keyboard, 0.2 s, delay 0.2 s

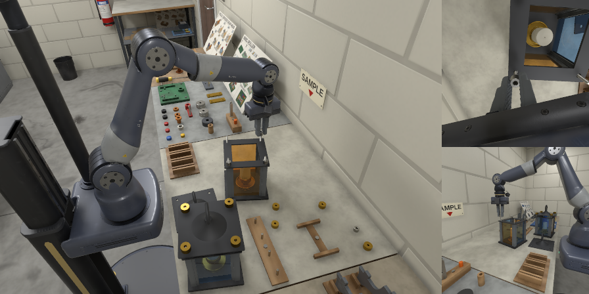R 110 595 812, -1 100 0, -93 -1 -36, 15. Base. Camera 1652, -3 63 78, 100 5 0

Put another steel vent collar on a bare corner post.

> x15
